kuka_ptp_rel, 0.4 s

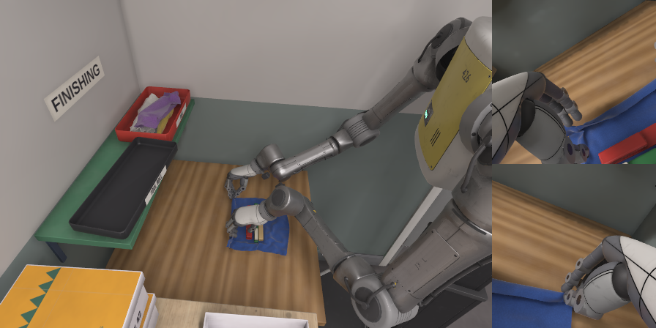R joints 19 15 -45 70 2 -31 52, 631 -76 30, 7 27 -96, 99 13 11, 0, tips 18 49 132, 27 59 136, 6 54 133, -12 52 131. L joints 8 13 -48 90 -24 -68 78, 533 92 71, 9 -7 -99, -95 -31 -6, 34, tips 14 -26 134, 25 -76 135, 6 -76 136, -12 -76 131. Torso joints 938. Base. Camera 363 647 885, 22 -71 -66, -94 -33 4

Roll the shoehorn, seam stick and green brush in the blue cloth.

R: PTP_REL {A1 0.02, A2 -0.02, A3 0.00, A4 -0.06, A5 0.02, A6 0.03, A7 -0.01}
L: PTP_REL {A1 0.07, A2 -0.28, A3 -3.84, A4 0.91, A5 -0.63, A6 -2.36, A7 3.48}
L: GRIP(36.2)
L: SET_thumb({thumb_x -0.2, thumb_y 0.9, thumb_z -0.1})
L: SET_index({index_x 0.0, index_y -0.9, index_z 0.0})
L: SET_middle({middle_x 0.0, middle_y -0.9, middle_z 0.0})
L: SET_ring({ring_x 0.0, ring_y -1.5, ring_z 0.0})
